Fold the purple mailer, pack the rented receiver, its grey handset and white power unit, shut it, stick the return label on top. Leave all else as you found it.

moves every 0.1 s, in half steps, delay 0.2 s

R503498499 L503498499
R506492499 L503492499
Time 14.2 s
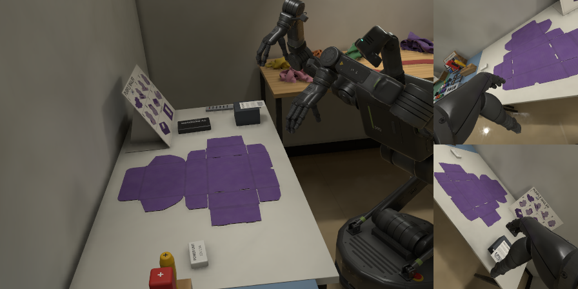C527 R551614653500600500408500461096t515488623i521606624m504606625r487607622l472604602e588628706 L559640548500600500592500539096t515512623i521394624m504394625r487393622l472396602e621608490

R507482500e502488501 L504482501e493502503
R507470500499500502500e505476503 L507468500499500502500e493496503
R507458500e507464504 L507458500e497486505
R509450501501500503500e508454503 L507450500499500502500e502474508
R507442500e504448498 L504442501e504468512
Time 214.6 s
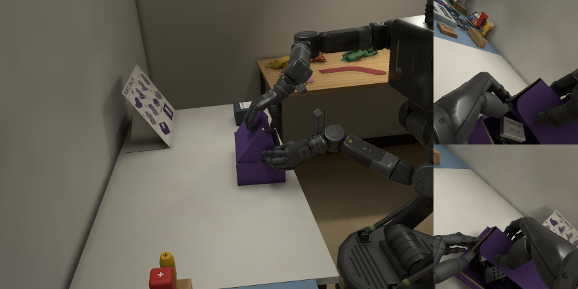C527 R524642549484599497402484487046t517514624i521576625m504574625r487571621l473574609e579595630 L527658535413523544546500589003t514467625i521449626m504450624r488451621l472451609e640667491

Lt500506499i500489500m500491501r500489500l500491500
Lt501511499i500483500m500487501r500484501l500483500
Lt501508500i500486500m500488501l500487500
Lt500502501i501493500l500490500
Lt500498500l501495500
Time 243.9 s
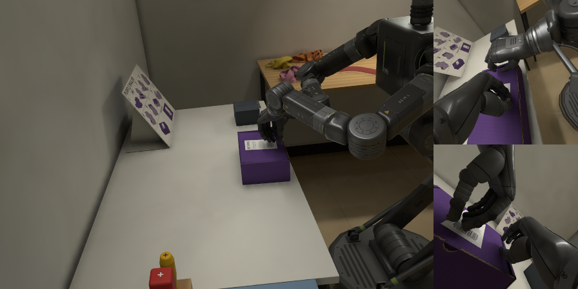C527 R531661591435575515425434502013t515534623i521562625m504562625r487563621l472565610e590636662 L540659564512599497536493407006t515464625i521443626m504442625r487442621l473440609e587622481

L496500499
Rt507464501
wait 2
Rt507465502
hold
R504522498t507460501i500506500m500505500r500506500l500505500 L499496497t500502500i500498500m500499500r500498500l500498500
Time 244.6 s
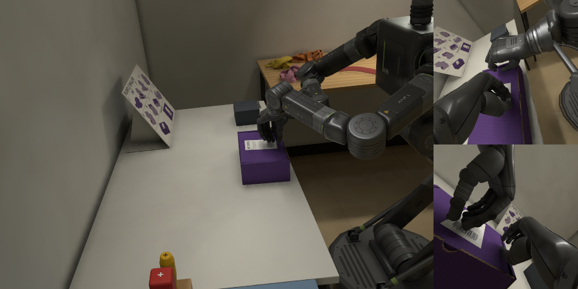C527 R531662591435575515425434502014t515533622i521562625m504562625r487563621l472565610e590636662 L539659564512599497536493407006t515464625i521443626m504442625r487442621l473440609e586622481

R512490501501498496500t508453499i500511500m500511500r500511500l500510500 L505468486500496500500t500507500i500493500m500493500r500492500l500492500
R524452504502496494500t508447497i500516500m500515500r500515501l500513500e493478514 L512438472501492503500t500513500i500487500m500488500r501490500l499488500
R532438517502490489500t507452495m500513500r500512500l500513500e497464534 L525436442501482506500t500517500i500483500m500484500r501486500l500487501
R533446530503486485500t503469493e508456556 L535458415500470507500t500516500i500484500m500485500r500484500l500485500
R532460546502480479500t498497499e523450576 L543478396500462507500m500490500
R532472553502476475500t493519504e537444585 L545484393502460508500
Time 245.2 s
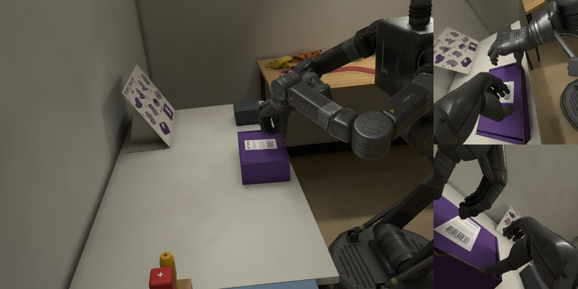C527 R535652594440579512420440497080t524483620i521578625m504579625r487579621l472581610e590631668 L543649553509600498547494412039t515480625i521426626m504426625r488427621l473425610e591618470

R531482557502474472500t492529505e547438592 L544488392502460508500
R530484556501474469500t494525503 L543488394502460508500l500499500
R530486556501474469500t497515500 L543488394500460507500
R529486558503472471500t499507500 L543488394500460507500
R529486558502472472500 L544486392502460508500
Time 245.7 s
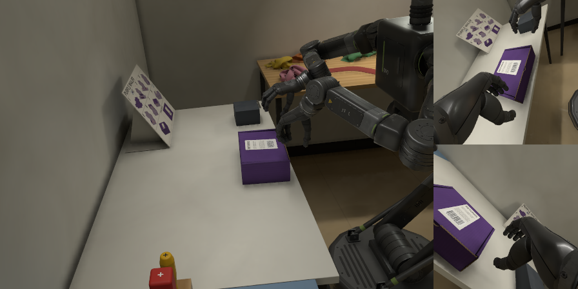C527 R543648605456590504412458480054t516510625i521579625m504580625r487580621l472582610e598619685 L552646530502600502572500430049t514485625i521421626m504421626r487420621l473418609e609616452

R530486556501474469500 L542488398502462508500
R530486556501474469500 L529490428499474504500
R528486555501474469500 L513496470499488502500
R527488557501474469500
R524490554500476471500
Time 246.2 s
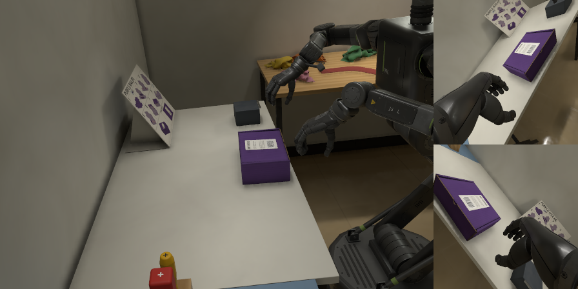C527 R552645620481598498411482457050t516514625i521579625m504580625r487580621l472582610e618602702 L561644508495600502589505454049t515486625i521421626m504421626r487420621l473418609e636605437

R516492537499482480500
hold
hold
R501500498501500498500
hold
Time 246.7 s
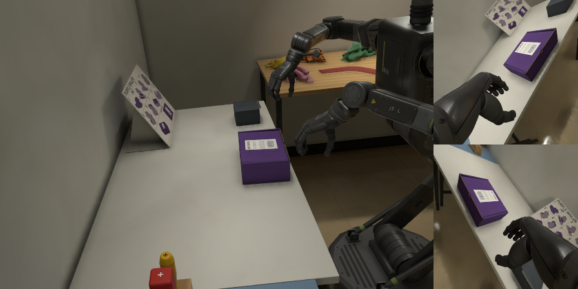C527 R556644628495600497416494446050t516514625i521579625m504580625r487580621l472582610e625597705 L560644508495600502589505454049t515485625i521421626m504421626r487420621l473418609e636605437

hold
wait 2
R498500499
hold
hold
L503498499
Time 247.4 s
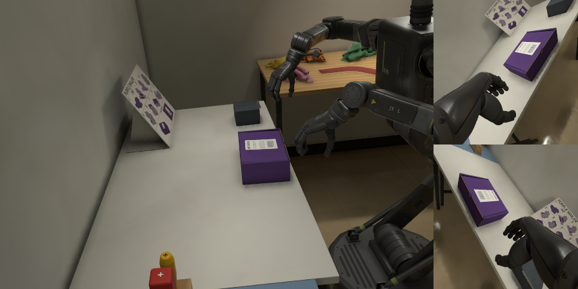C527 R556644627496600497416495446050t516514625i521579625m504580625r487580621l472582610e625597705 L560644508495600502589505454049t515485625i521421626m504421626r487420621l473418609e636605437

hold
hold
L500500500
hold
hold
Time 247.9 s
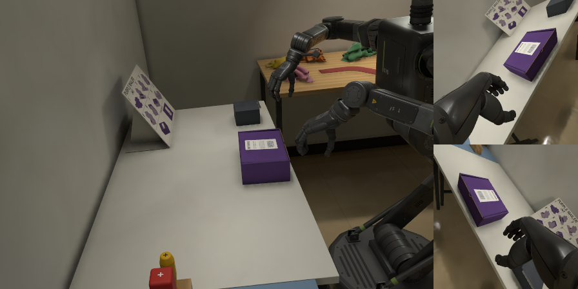C527 R555644627496600497416495446050t516514625i521579625m504580625r487580621l472582610e625597705 L561644508495600502589505454049t515485625i521421626m504421626r487420621l473418609e636605437

hold
hold
hold
hold
hold
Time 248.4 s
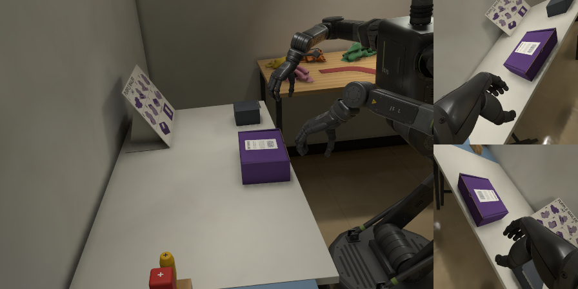C527 R555644627496600497416495446050t516514625i521579625m504580625r487580621l472582610e625597705 L561644508496600502589505454049t515485625i521421626m504421626r487420621l473418609e636605437

done
